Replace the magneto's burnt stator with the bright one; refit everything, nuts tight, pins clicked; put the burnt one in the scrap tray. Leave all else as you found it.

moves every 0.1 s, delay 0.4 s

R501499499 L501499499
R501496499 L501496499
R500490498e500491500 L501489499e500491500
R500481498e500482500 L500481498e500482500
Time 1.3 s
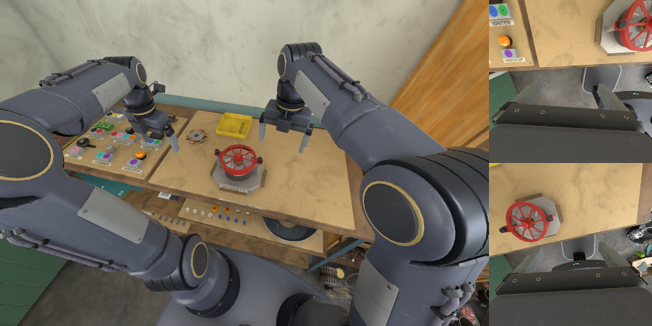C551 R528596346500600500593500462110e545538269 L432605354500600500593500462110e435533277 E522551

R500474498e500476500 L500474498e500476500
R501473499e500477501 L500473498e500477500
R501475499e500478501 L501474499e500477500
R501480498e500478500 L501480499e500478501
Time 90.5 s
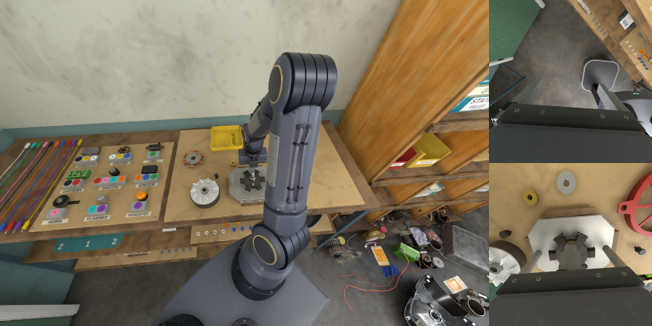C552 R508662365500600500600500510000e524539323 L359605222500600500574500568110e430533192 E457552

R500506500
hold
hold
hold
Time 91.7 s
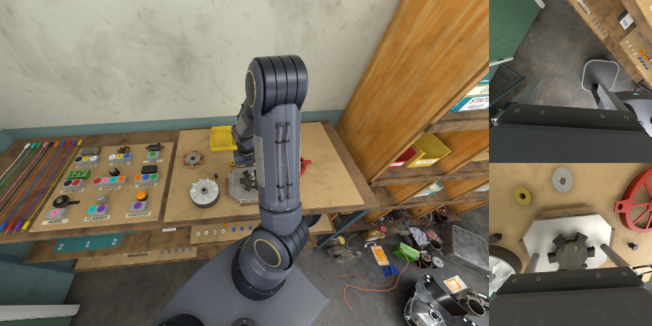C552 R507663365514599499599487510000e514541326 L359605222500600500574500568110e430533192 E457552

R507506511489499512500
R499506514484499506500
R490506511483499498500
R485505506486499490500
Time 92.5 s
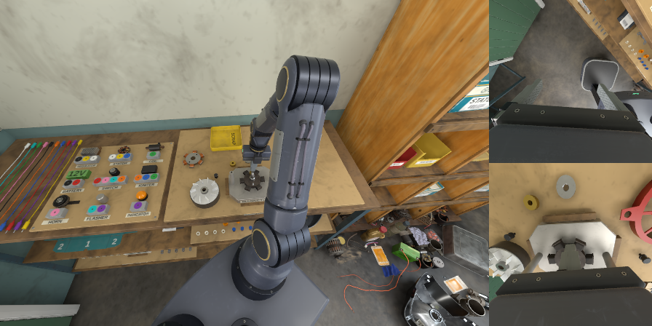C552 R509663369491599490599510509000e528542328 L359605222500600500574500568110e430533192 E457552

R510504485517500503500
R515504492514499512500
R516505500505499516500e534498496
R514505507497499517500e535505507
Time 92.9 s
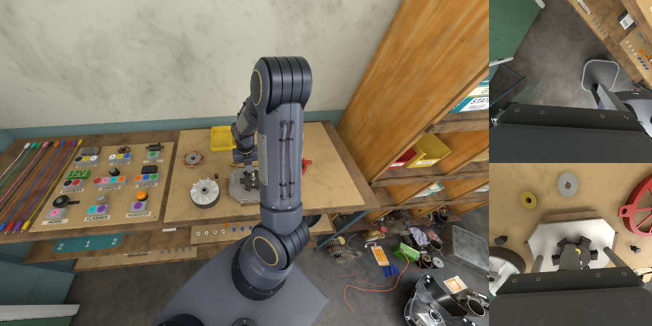C552 R506663366513599497599488510000e517542327 L359605222500600500574500568110e431533192 E457552

R507505513490500513500
R499506515485500508500
R491506511484499499500
R486505506486499491500
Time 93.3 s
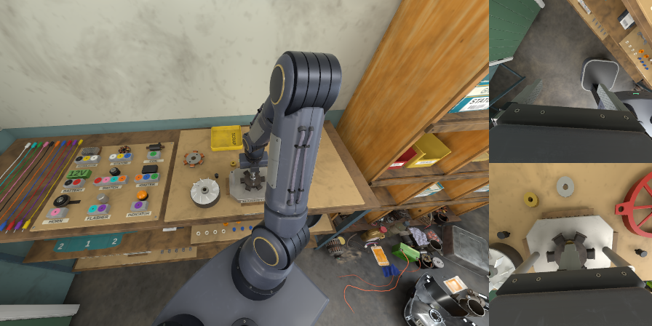C552 R510663365494599510599505510000e528538322 L359605222500600500574500568110e430533193 E457552

R485505497493499485500
R488504490502499483500
R495504485510499486500
R502504483516499492500
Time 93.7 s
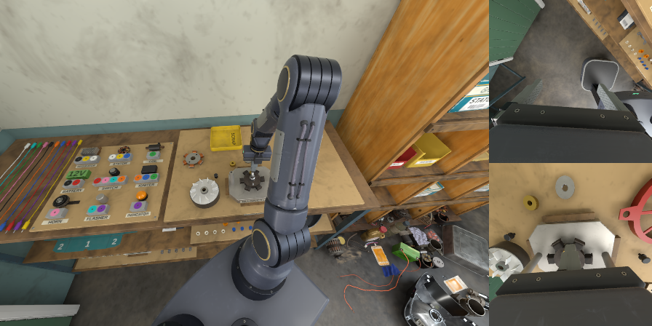C552 R509663369491599491599510509000e528542328 L359605222500600500574500568110e430533192 E457552

R510504487517499502500
R515504492514499510500
R516505500507500515500
R514505507498500517500
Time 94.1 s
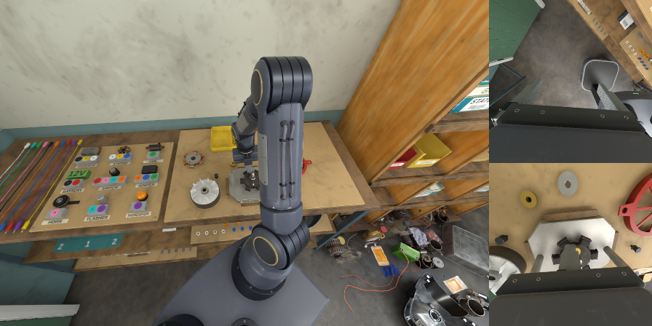C552 R506663366513599500599487510000e516540325 L359605222500600500574500568110e431533192 E457552

R509505513491500514500e526511516
R501505517486499508500e505515524
R492505514484499500500
R487505506486499491500
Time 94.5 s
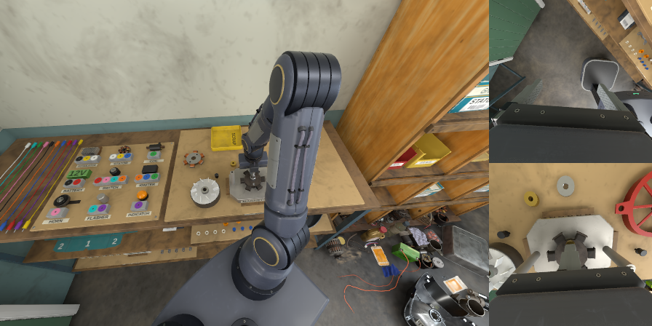C552 R510663364498599512600501510000e524537321 L359605222500600500574500568110e431533193 E457552

R486505498492499485500
R488505490501499483500
R493504485509499486500
R501504483516499491500
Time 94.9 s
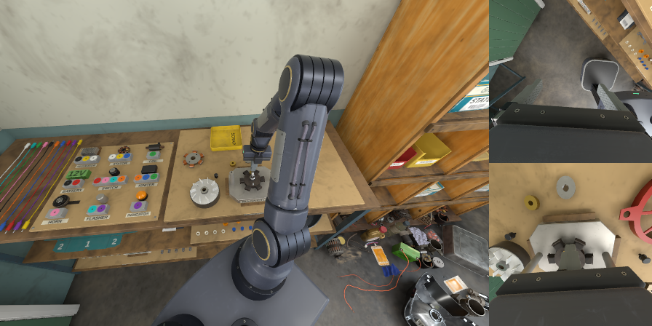C552 R509663369490599491599510509000e529542327 L359604222500600500574500568110e430533192 E457552

R507504487513500501500
R510505495502501511500
R509505501496501513500
R508505503
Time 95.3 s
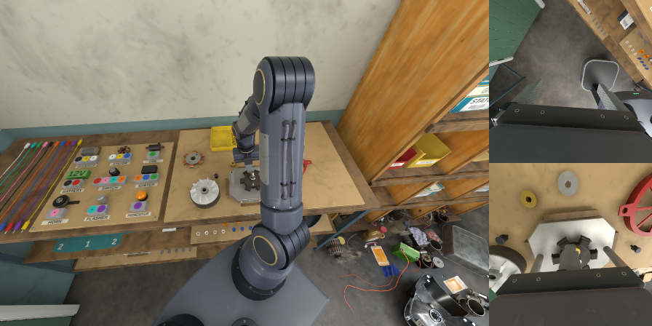C552 R506663366512599496599489511000e518542328 L359605222500600500574500568110e430533192 E457552

hold
hold
hold
R499505503496500493500
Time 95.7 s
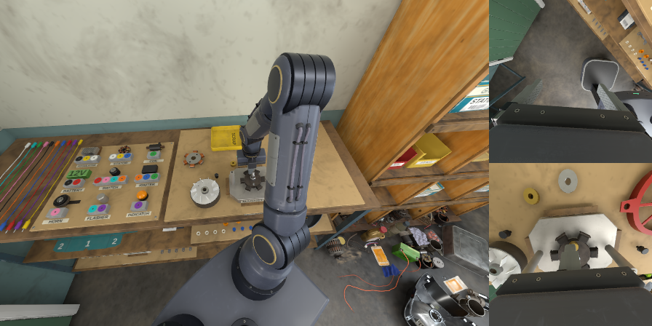C552 R508663365499600500600501509000e525539324 L359605222500600500574500568110e430533192 E457552

R494505504493500487500
R496505501501499489500
R500505497513499496500
R509504494516499506500
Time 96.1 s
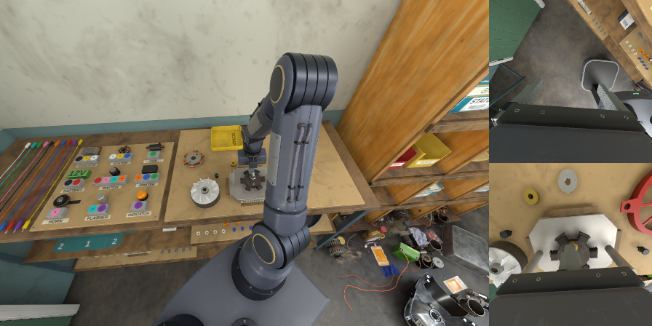C552 R507663365502600498600498509000e523540325 L359605222500600500574500568110e430533193 E457552

R514504495512499513500
R516505502503499517500
R513505509495499516500e532507510
R506506514488499511500e515513521
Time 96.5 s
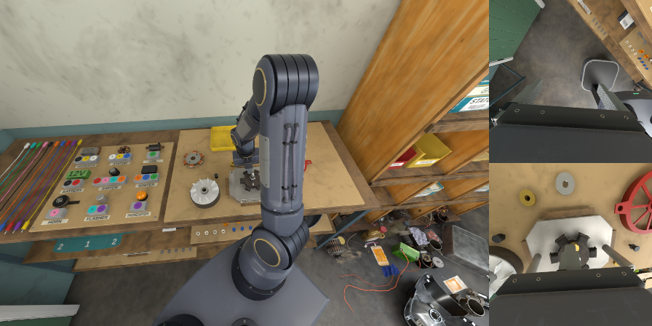C552 R507663365512599506599488509000e518539324 L359605222500600500574500568110e431533192 E457552

R496506514483499505500e497516528
R489506509484499496500
R485505502488499488500
R486505494497499483500
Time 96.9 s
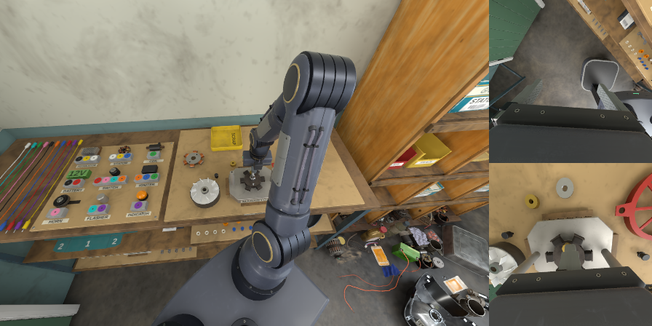C552 R511663367489599504599511510000e531539324 L359605222500600500574500568110e430533193 E457552

R490504487505500483500
R497504482512500489500
R505504483517499496500
R512504489516499505500
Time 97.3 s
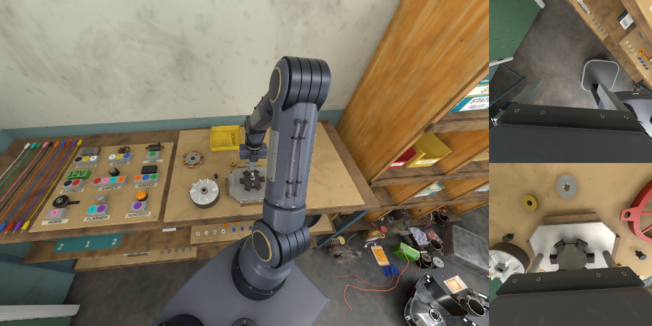C552 R507663369502599488599499510000e522543330 L359605222500600500574500568110e430533192 E457552

R516504495512499513500
R516505503503500517500
R513505509495500516500e530507509
R502505507491500505500
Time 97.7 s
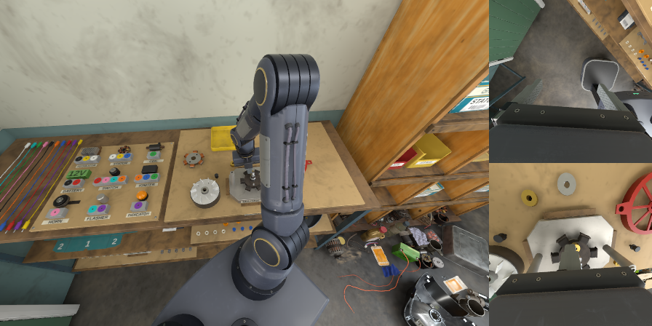C552 R507663365512599506599488510000e518539324 L359605222500600500574500568110e431533192 E457552

R493505501491496493500
R490505498495476490500
R494505498499455495500
R496505499500443500500
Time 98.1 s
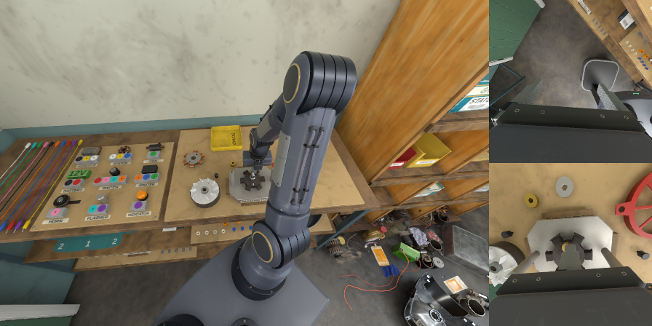C552 R511662366491599507599509510000e530538322 L359605222500600500574500568110e430533193 E457552

R497505498500441501500
R497505498500440500500
R498505497500439500500
R498505496499439500500
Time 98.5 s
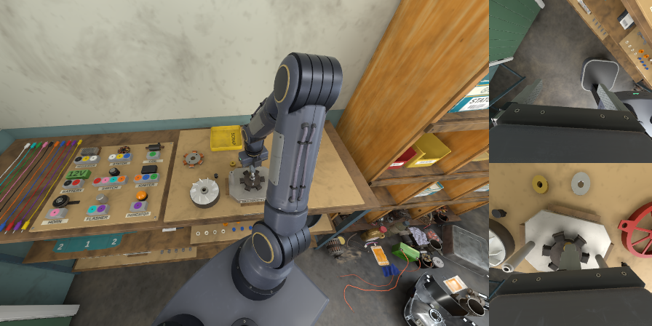C552 R509662365500600500588499548000e527540324 L359605222500600500574500568110e430533192 E457552

R499505496499440500500
R500505496499439500500
R500504496499443500500
R501505496499463500500
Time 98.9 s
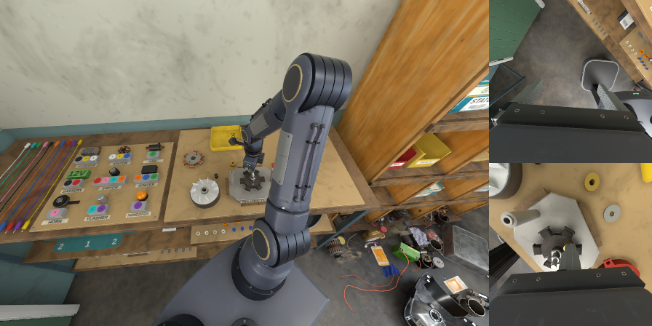C552 R509662366500600501523499597000e531540325 L359605222500600500574500568110e430533192 E457552

hold
hold
hold
R503499497
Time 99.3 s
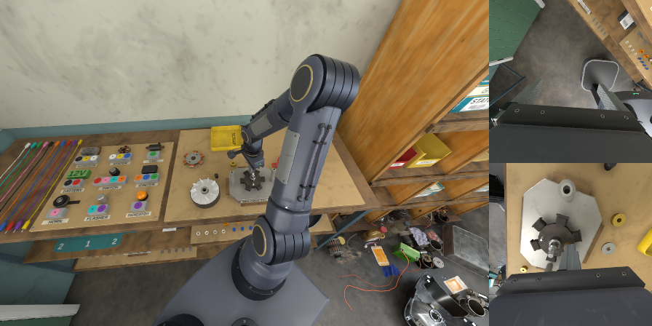C552 R508662366500600500446500584000e535542326 L359605222500600500574500568110e430533192 E457552

R503494497499503500525
R502494499500522500500
R501496499500543500500
R500499499500553500500
R500499500500555500500
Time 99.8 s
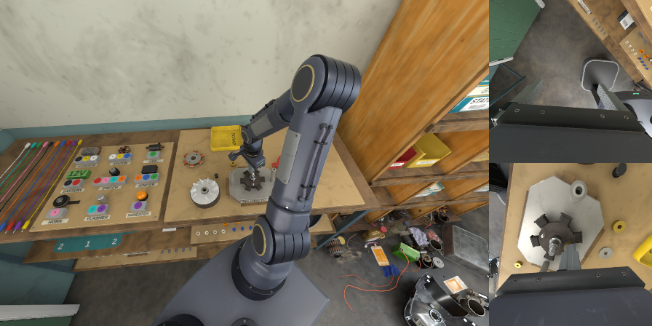C552 R508662365500600500442500582000e536541325 L359605222500600500574500568110e430533192 E457552

R501500500500556500500
R501500500500556500500
R501500499500556500500
R501499499500557500500
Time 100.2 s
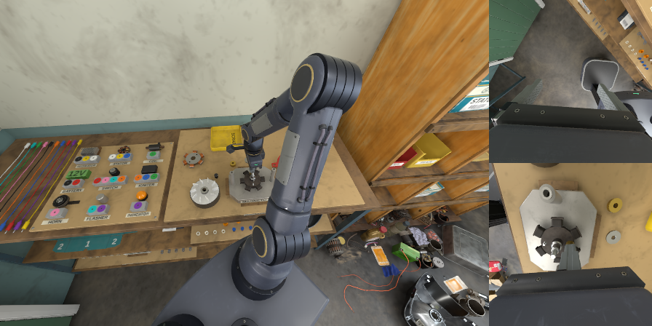C552 R508661365500600500488500599000e534540324 L359604222500600500574500568110e430533192 E457552

R501499499500556500500
R501500500500557500500
R500500500500557500500
R500500500500556500500
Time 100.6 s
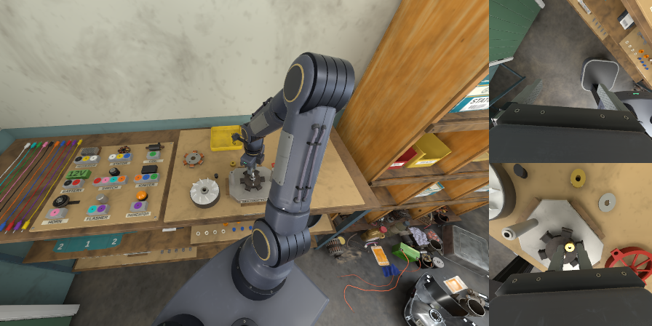C552 R509661365500600500563500577025e531540324 L359605222500600500574500568110e430533192 E457552

R501499499500557500500
R501500499500552500500
R501504499500534500500
R501508500500514500500
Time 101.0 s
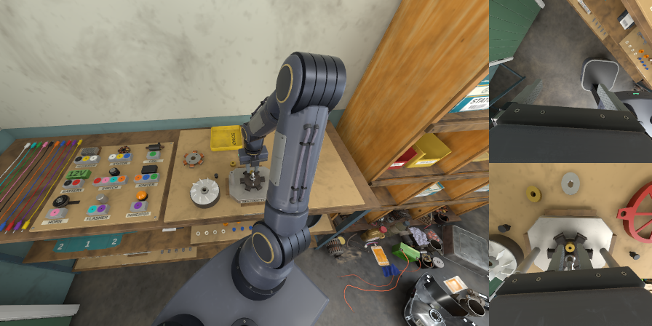C552 R509661365500600500600500509025e527539323 L359605222500600500574500568110e430533192 E457552

R501509499
R501507499501500500475
R501503499
hold
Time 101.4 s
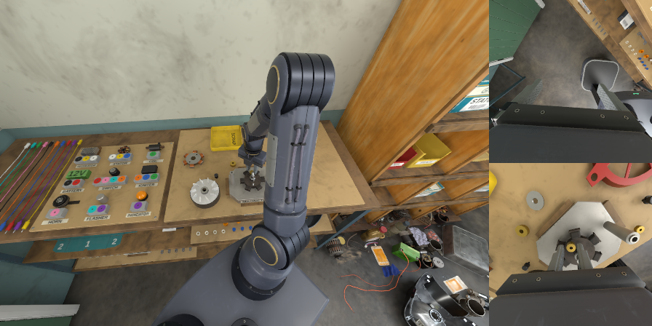C552 R509662365500600500582500442025e522539324 L359605222500600500574500568110e430533192 E457552

hold
hold
hold
R500499500500496501500
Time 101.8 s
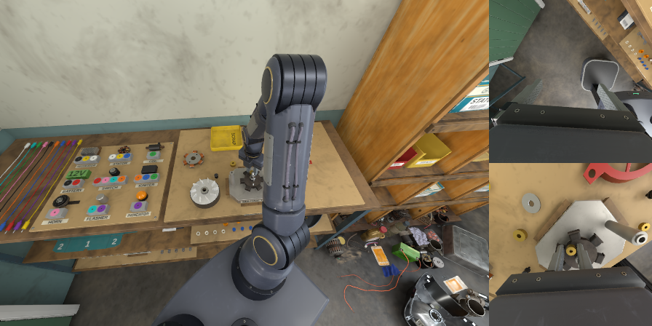C552 R509664365500600500581500442025e521540325 L359605222500600500574500568110e430533192 E457552

R499499500500480501500
R499499500500462500500
R499498500500452500500
R499498500500450500500
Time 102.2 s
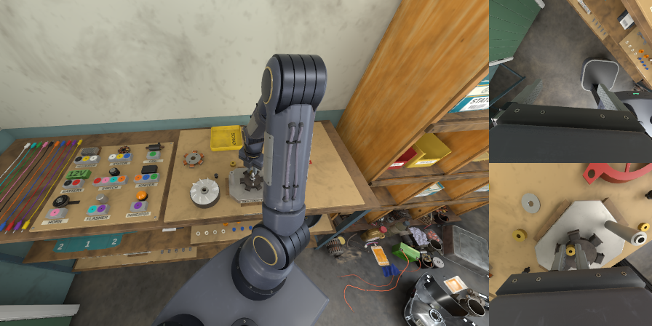C552 R509664365500600500581500442017e521540325 L359605222500600500574500568110e430533192 E457552

R499498500500449500500
R499498500500450500500
R499498499500449501500
R500498499501453501500
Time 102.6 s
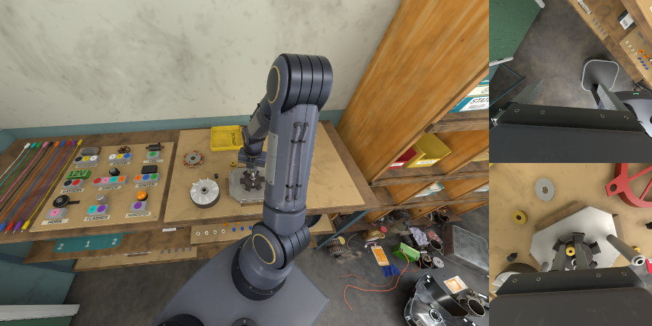C552 R508664365500600500598500482017e524540325 L359605222500600500574500568110e430533192 E457552

R500498499501470500500
R500499500500488500500
hold
hold
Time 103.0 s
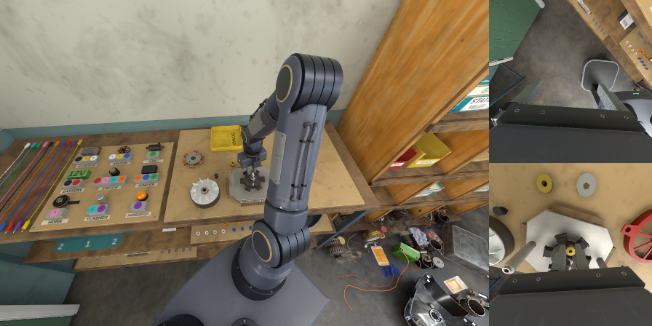C552 R508664365500600499581500559017e530541326 L359605222500600500574500568110e430533192 E457552

R501488501
R504479505501502500500
R511485518501508500500
R519502531500515500500
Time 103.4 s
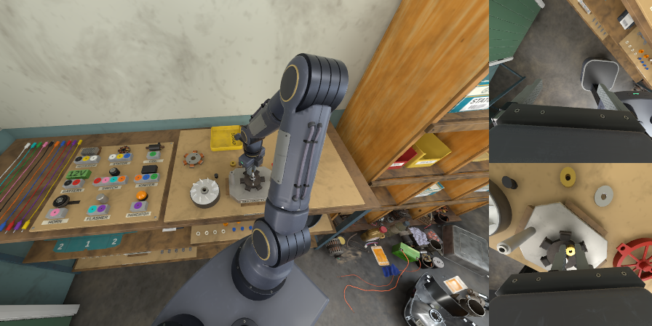C552 R508664365500600499568500573017e530541326 L359605222500600500574500568110e430533192 E457552

R523517539499523500500
R523524539500529500500
R522527536501531500500
R519527532501530500500
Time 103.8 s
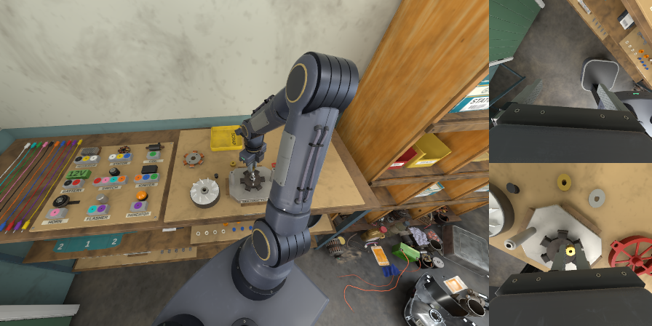C552 R509658369500600501571500570017e532539323 L359605222500600500574500568110e430533192 E457552

R515526525500527500500
R511524518500521500500
R506519509501512500500
R503514503
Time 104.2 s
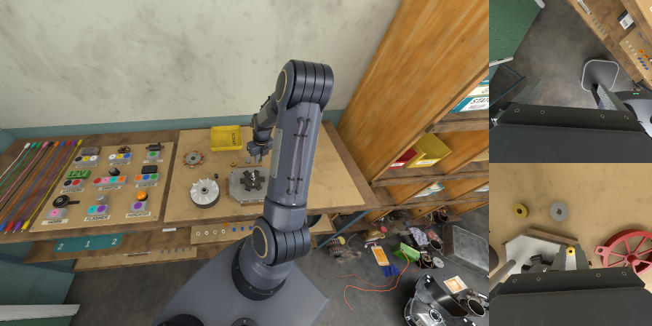C552 R518667384500600500592500539017e529548335 L359605222500600500574500568110e430533192 E457552

R501508500
R500502499
hold
hold
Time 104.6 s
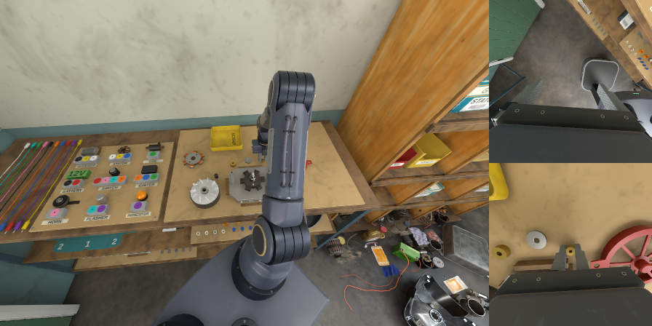C552 R523677392500600499600500510017e527556344 L359605222500600500574500568110e430533192 E457552

R500501499500499500515
hold
hold
hold
hold
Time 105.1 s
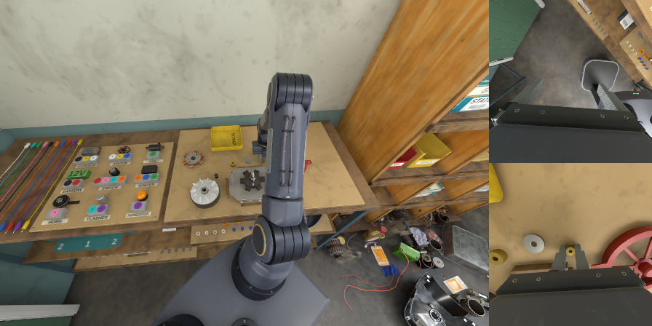C552 R523679393500600500600500509017e527557346 L359605222500600500574500568110e430533192 E457552

hold
hold
hold
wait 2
R500492499
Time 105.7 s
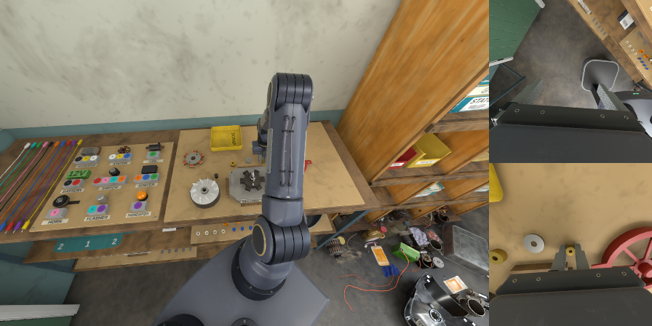C552 R523679393500600500600500510030e526558346 L359605222500600500574500568110e430533192 E457552

R500480498
R498467493500499500500
R494458484500496500500
R490456474500493500540
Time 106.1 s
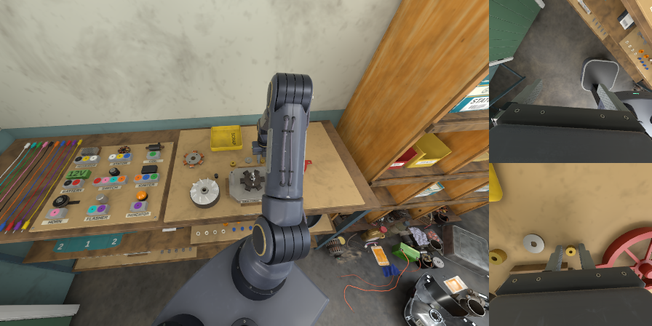C552 R523679392500600500599500510032e526558346 L359605222500600500574500568110e430533192 E457552

R488458467500490500540
R487462464500489500540
R485462462500488500540
R485463462499488500540
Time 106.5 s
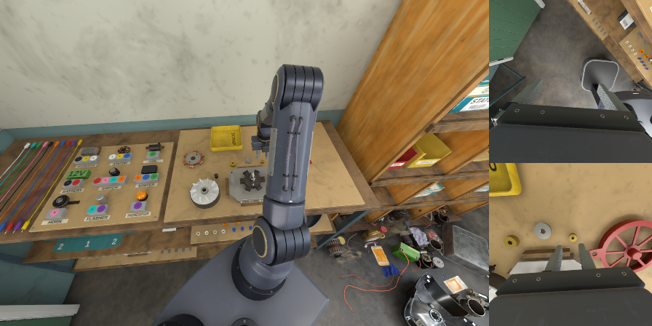C552 R521665388500600500599500514032e528550338 L359605222500600500574500568110e430533192 E457552

R485463461499488500537
R486476463499488500500
R487499466500488500500
R490522475500488500500
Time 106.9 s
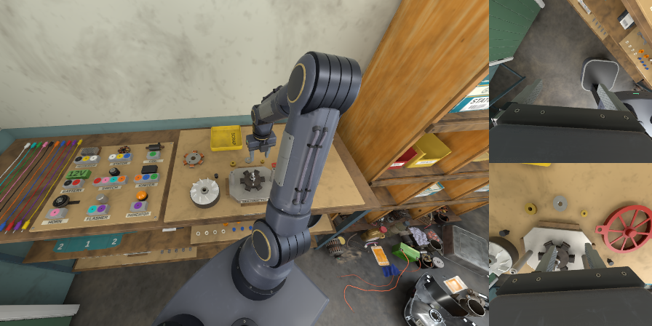C552 R515648372500600501595500531070e534537317 L359605222500600500574500568110e430533192 E457552

R495537488500489500500
R499540497499489500500
R501535500499491500500
R501523500500494501500
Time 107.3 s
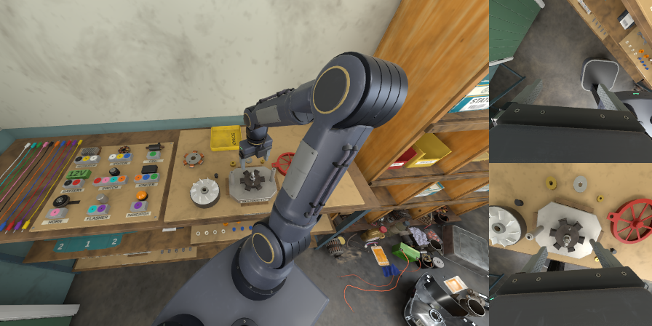C552 R510644360500600501589500545093e539534308 L359605222500600500574500568110e430533192 E457552

R501511499
hold
hold
hold
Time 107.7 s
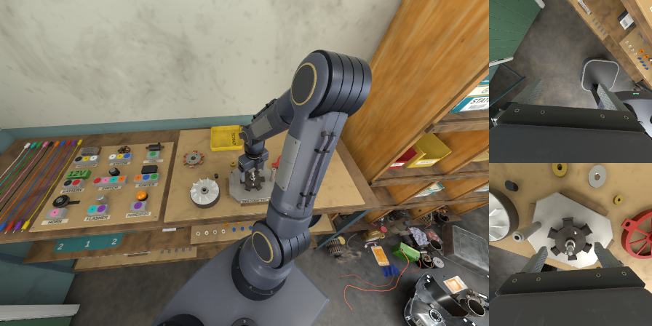C552 R509659358500600500582500557093e533536317 L359605222500600500574500568110e430533192 E457552

hold
R500509499500501500500
R500519498
R500522498500501500500
R501517499500501500460
